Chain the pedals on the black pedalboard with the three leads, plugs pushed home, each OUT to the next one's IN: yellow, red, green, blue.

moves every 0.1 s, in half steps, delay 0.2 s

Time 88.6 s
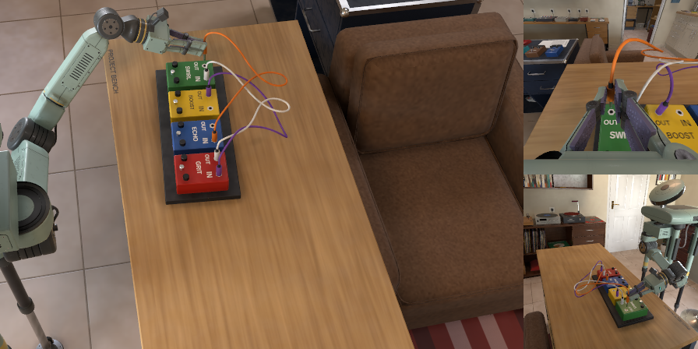C554 R481847611591539514516500401012e378875547

hold
hold
hold
hold
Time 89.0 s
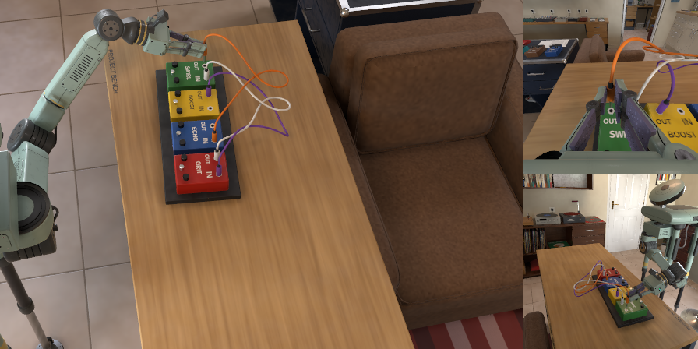C554 R481847611591538514515500401012e378876546

hold
R500508500
R501516498
R501518498
R500516500
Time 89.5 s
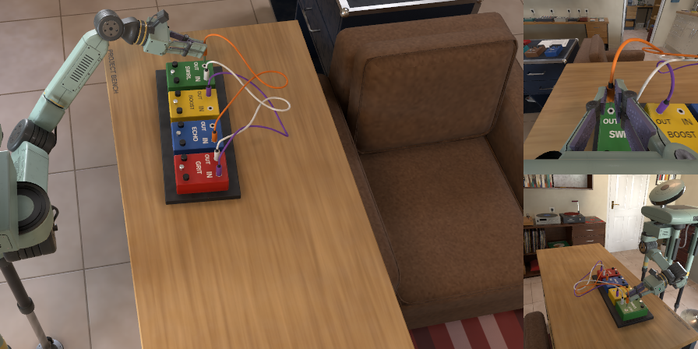C554 R482848611591538514515500401012e378876546

R500514500
R500514500
R500510500
hold
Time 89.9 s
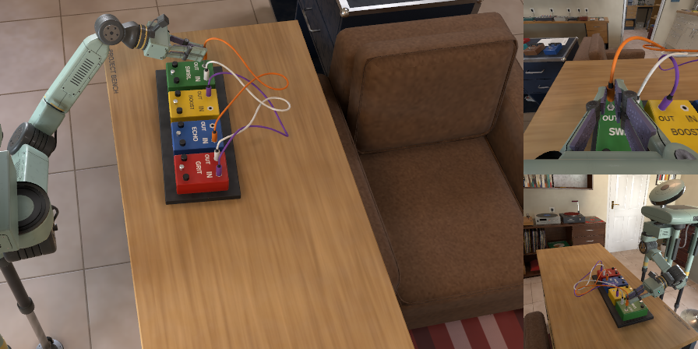C554 R482851611591538514515500401012e377879545

hold
hold
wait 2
R500510500499500508500
R500520500496500518500
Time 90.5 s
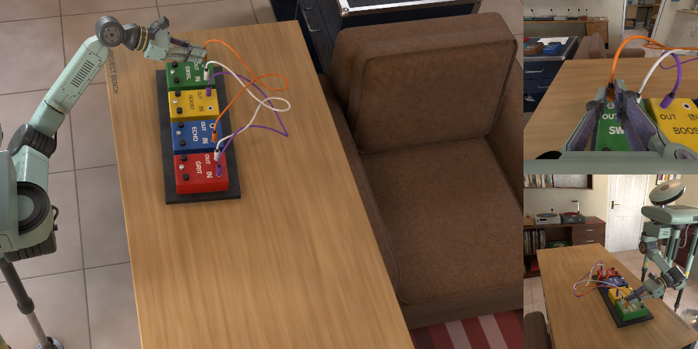C554 R482853611591538514515500401012e377879545

R500524500496500524500
R500530500496500526500
R502528501496500526500
R502530501494500525500
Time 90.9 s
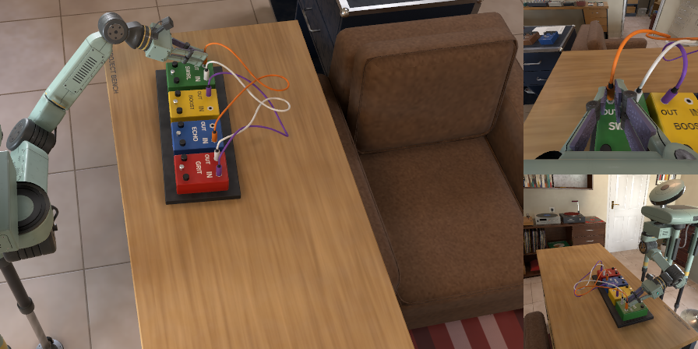C554 R482855611586549513515500401012e377876546

R502530501496500520500
hold
R499514502498500506500
hold
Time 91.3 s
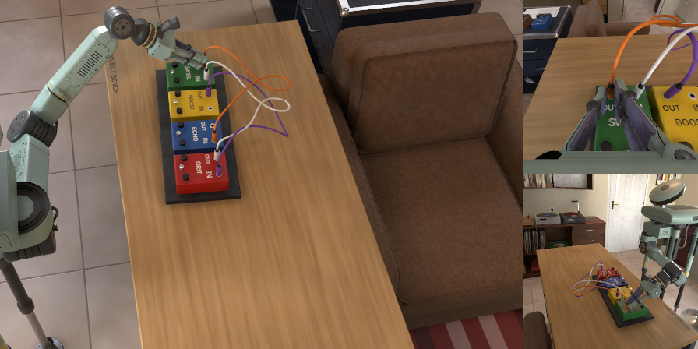C554 R482858611580558513515501401012e379870548

hold
R502504501
R502498501
R502496501
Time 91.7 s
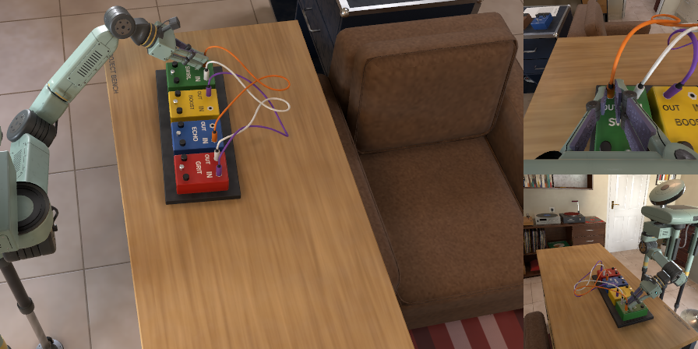C554 R482858611580559513515500401012e379869548

hold
R500496500
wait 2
R500496500500500500515
hold
